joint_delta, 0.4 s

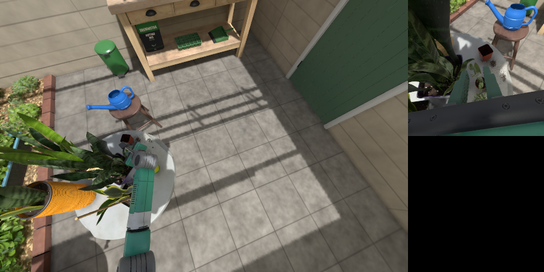R joints 81 -32 -87 89 16 -64 101, 426 405 828, 35 71 -61, 93 -36 11, 27. Torso joints 319. Camera 256 3 1527, 36 2 -93, 5 -100 0

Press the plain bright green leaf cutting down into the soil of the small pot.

R508497494488498508496500
